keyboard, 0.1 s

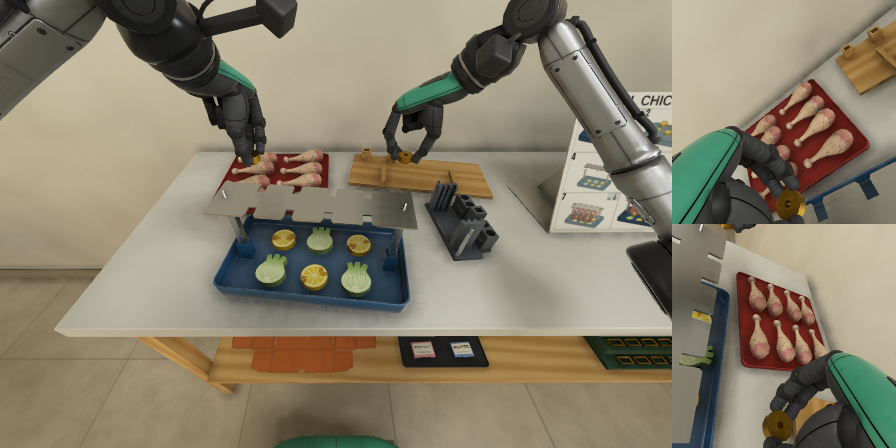R 130 221 402, 0 100 -1, -84 0 54, 21, tips 15 29 124, 23 65 125, 6 65 125, -10 43 55, -22 42 51. L -131 185 344, 1 100 0, -1 0 -100, 20, tips 14 -28 124, 24 -62 125, 6 -64 125, -10 -43 57, -22 -42 51. Base. Head 0 34. Camera 423, 0 71 71, 100 0 0

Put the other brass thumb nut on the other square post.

R> x15 L> x15 B -7 11 0.0
